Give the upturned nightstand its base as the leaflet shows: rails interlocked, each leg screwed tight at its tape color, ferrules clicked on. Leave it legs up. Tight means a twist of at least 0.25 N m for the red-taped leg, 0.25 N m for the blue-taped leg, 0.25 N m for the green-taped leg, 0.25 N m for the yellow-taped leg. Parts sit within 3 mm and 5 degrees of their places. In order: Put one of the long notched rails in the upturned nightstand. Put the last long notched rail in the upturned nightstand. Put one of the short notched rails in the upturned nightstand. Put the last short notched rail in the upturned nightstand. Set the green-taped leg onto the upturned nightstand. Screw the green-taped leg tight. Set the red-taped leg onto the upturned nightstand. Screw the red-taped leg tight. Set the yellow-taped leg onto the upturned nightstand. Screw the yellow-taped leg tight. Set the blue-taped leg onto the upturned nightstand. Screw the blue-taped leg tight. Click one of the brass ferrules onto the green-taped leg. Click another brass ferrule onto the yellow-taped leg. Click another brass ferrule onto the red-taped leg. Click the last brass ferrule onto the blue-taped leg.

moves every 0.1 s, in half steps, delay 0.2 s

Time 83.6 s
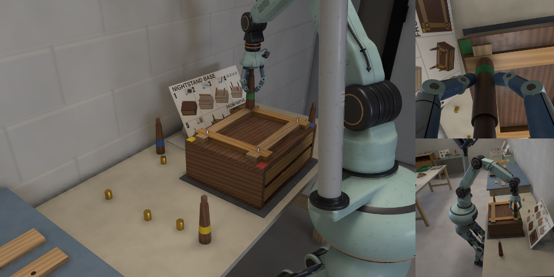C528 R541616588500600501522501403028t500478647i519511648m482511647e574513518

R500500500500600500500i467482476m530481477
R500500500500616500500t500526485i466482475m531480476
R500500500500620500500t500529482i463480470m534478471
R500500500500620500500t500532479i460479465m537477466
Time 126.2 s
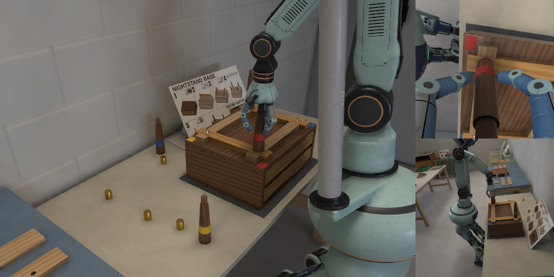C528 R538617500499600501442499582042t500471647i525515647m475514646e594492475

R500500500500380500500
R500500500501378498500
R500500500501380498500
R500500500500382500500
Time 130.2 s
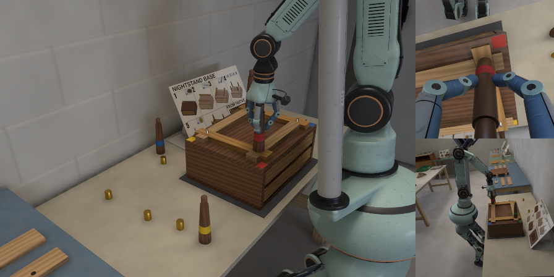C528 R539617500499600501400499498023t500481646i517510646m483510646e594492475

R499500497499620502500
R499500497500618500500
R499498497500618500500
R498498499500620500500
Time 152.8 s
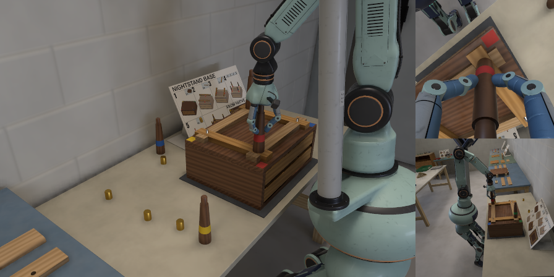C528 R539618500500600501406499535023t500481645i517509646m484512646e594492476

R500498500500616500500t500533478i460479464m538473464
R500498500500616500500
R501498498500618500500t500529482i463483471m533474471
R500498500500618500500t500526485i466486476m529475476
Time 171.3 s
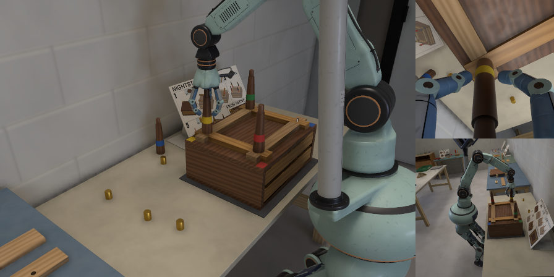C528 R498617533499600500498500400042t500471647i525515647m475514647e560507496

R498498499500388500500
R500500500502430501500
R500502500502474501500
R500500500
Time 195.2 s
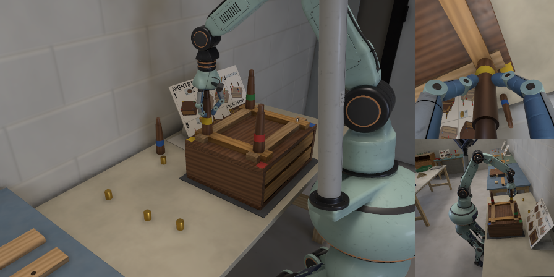C528 R498618533499600501401499517023t500482646i518508646m483512646e560507496

R500498500500616500500
R502498501499616502500
R502498501499616502500
R502498501500616500500
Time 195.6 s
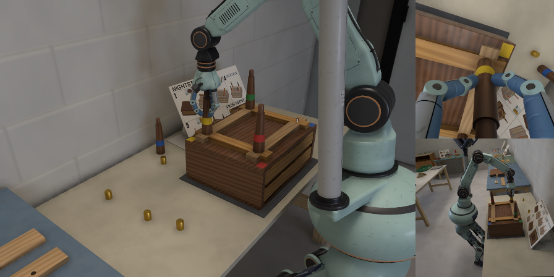C528 R498618533500600501448499586023t500482646i518509646m483512646e560507496

R502498501500616500500t500534477i457481463m538472463
R499498502500606500500i455484463m536470464
R498498503500568500500
Ri453490463m531465464
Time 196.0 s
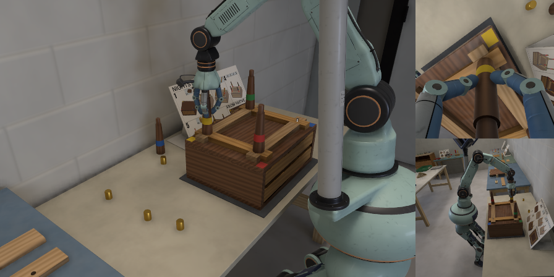C528 R498618533500600500531500595023t500482646i521505646m488514645e560507496

R501498503502506501500
Rt501534477i453494464m529462463
hold
R501498503501500498500t501527484i459493472m527467470
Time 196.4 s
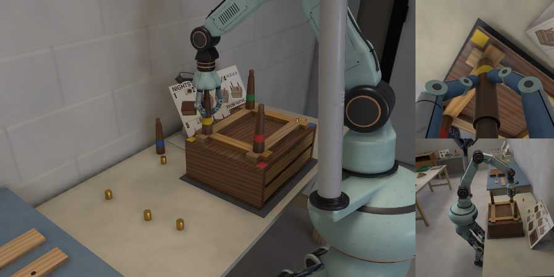C528 R497618533500600500558500582023t500482646i520501645m490518645e560507496

Rt500510496i485498494m510487494
Rt500499500i501500500m499501500
Rt500497500i502502500m497502500
Rt500496500i503503500m496502500
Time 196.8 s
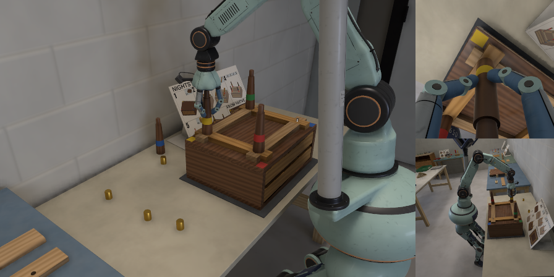C528 R497618533500600500558500582024t500481646i521501645m490518645e560507496

hold
Rt500498499i502502500m498501500
hold
Ri501502500m498500500
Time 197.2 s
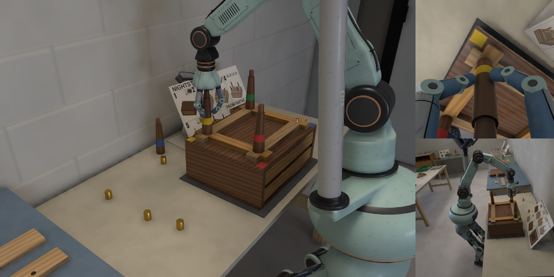C528 R497618533500600501558499581033t500476646i524503645m486520645e560507496

Rt500499501i499505501m496496501
Rt500499501i498507501m494495501
Rt500499501i498507501m495495501
Rm496496500
R500496500t500494500i504506500m493501500
R500480500t500493500i506505500m492502500
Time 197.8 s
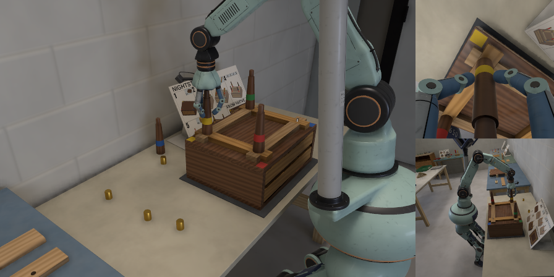C528 R497618533500600501558499581034t500475646i523510646m481515646e560507496

R500460500i505504500
R500436500t500497500
R502416501
R499408512500492500500
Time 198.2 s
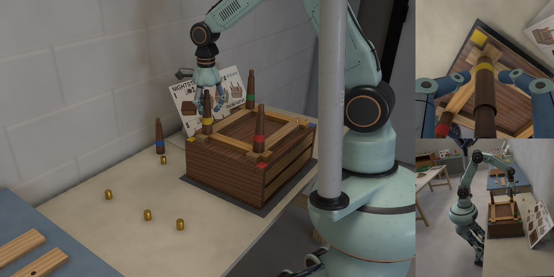C528 R497613533500600501558499581046t500469646i527515646m473516646e562506495

R498416525500482500500
R497450551498468499500
R494482570498458499500
R494500566500460500500
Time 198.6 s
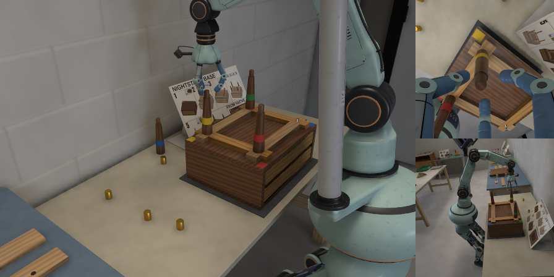C528 R497595536499600501553499585049t500468646i528516647m472516646e567502492

R498502547500470500500
R499500523500484500500
R500500507
hold
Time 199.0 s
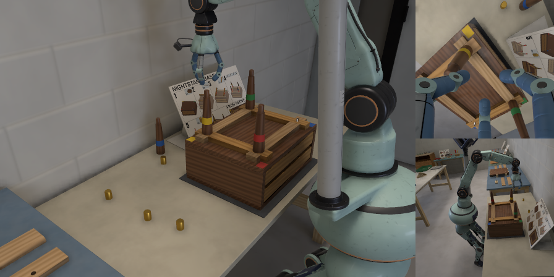C528 R496593548500600500527500596049t500468646i528516647m472516646e563506498

hold
R500500500
B500503500
B501508500
B502514500
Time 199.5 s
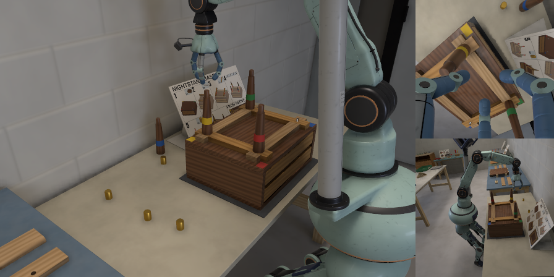C528 R496593549500600500526500597049t500468646i528516647m472516646e563507499

B503519500
B504524500
B504528500
B504532500
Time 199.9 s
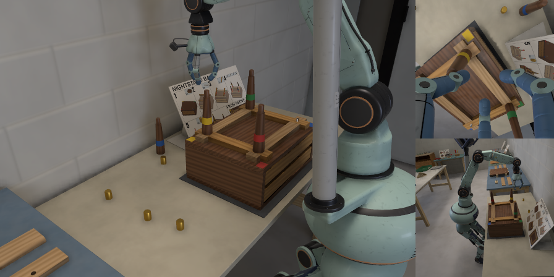C528 R492593547500600500526500597049t500468646i528516647m472516646e558507496

B505535499
B506536499
B506536500
B505535500
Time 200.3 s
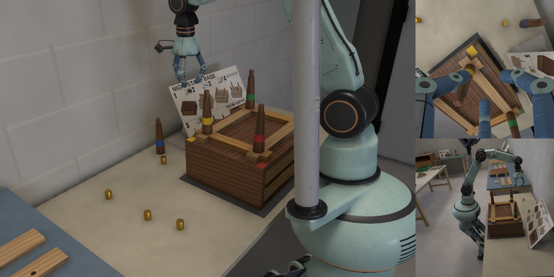C528 R480593541500600500526500597049t500468646i528516647m472516646e546507490

B505535500
B505532500
B504529500
B503525499
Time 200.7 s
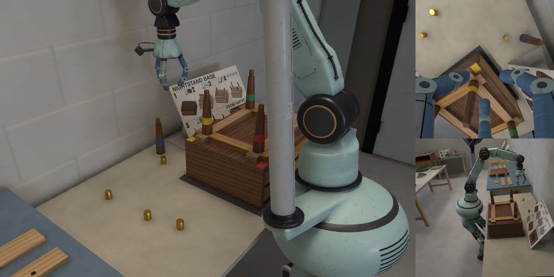C528 R465593534500600500526500597049t500468646i528516647m472516646e532507484

B503521499
B503515500
B502510500
hold
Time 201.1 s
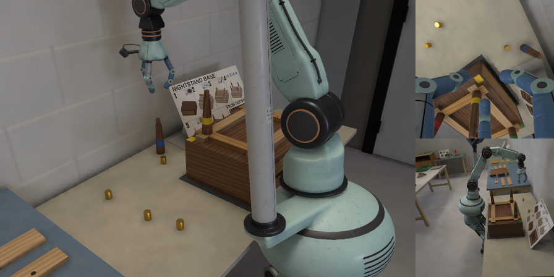C528 R455593530500600500526500597049t500468646i528516647m472516646e522507479

hold
hold
hold
hold
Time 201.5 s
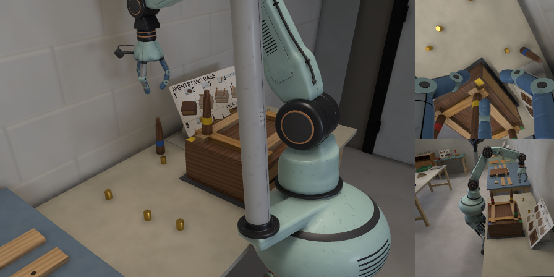C528 R453593529500600500526500597049t500468646i528516647m472516646e519507478

R499514516500488500500
R497528537500476500500
R494544559500462500500
R492556574500450500500
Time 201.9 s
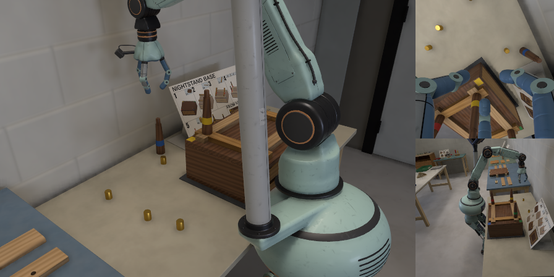C528 R453594530500600500523500597049t500468646i528516647m472516646e519507479

R492564581500444500500
R492566584502444501500
R492566584502444501500
R492566584502442501500
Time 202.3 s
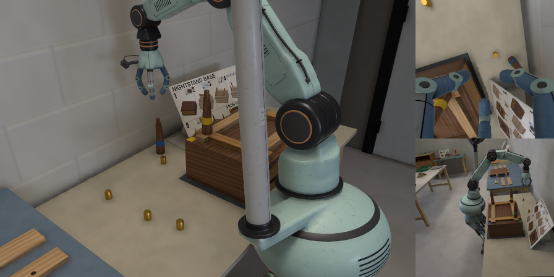C528 R451605545500600499488501599049t500468646i528516647m472516646e512517489

R492564584502442501500
R493566587502442501500
R492564581502444501500
R492562577502450501500
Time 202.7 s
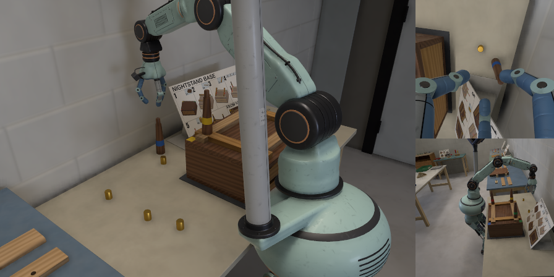C528 R449619563500600500448500585049t500468646i528516647m472516646e506533502

R494554552502466501500
R497546527502482501500
R497524508
hold
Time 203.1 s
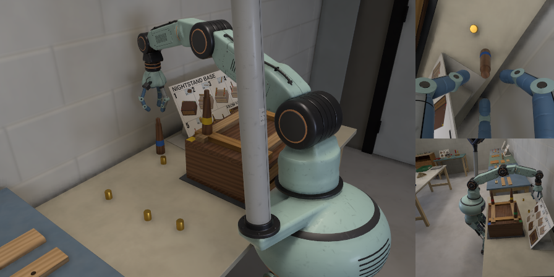C528 R448632578500600499421500562049t500468646i528516647m472516646e502554512

hold
hold
R500500500
R500512500
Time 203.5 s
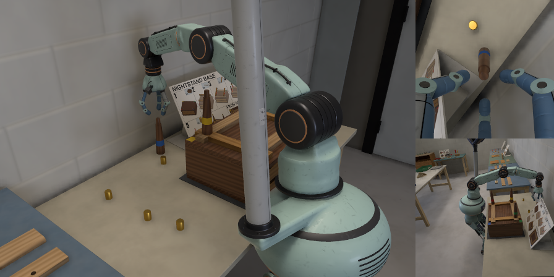C528 R447636579500600500420500560049t500468646i528516647m472516646e501557513

R503532499
R503558499
R502578501502498501500
R502586501
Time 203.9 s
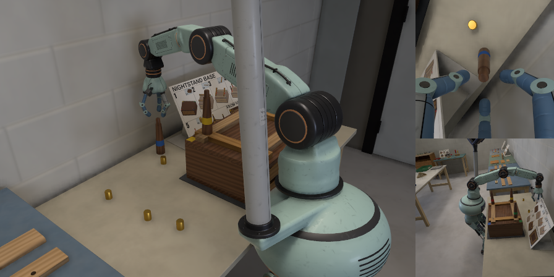C528 R448639579500600500420499560049t500468646i528516647m472516646e501557513

R500580500
R500566500
R500548500
R500528500
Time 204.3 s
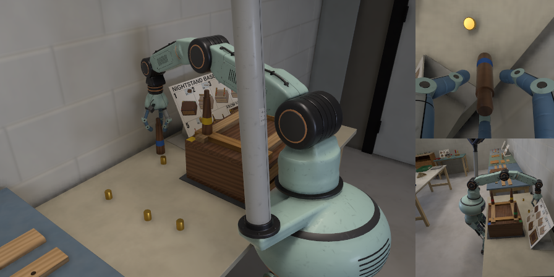C528 R448656579499600501419499559049t500468646i528516647m472516646e500565515

R500512500
hold
hold
hold
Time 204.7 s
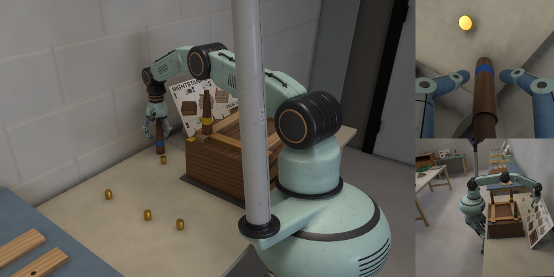C528 R448663579499600501419499559049t500468646i528516647m472516646e500570516

Rt500505500i496498500m504498500
hold
Ri496498500
Rt500505500i496497500m504498500
Ri496497500m504498500
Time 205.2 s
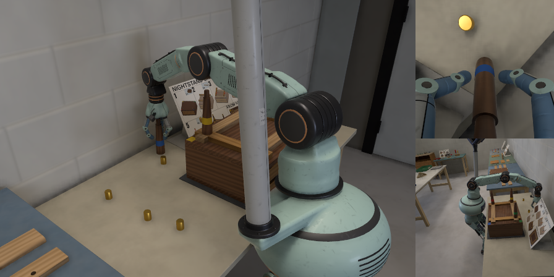C528 R448663579499600501419499559043t500471646i526515647m474515646e500570516

Rt500504500i496498500m504498500
Rt500505500i496498500m504498500
Ri496498500m504498500
Rt500505500i496498500m504498500
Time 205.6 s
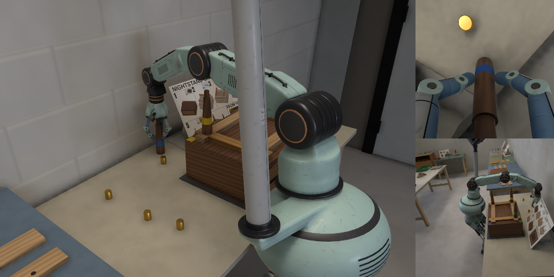C528 R448663579499600501419499559033t500476646i521512647m478513646e500570516

Rt500499500i498499500m504497500
Rt500504498i494497497m505497498
R500500500t500512495i485491492m514492493
Rt500518491i479488487m520489488
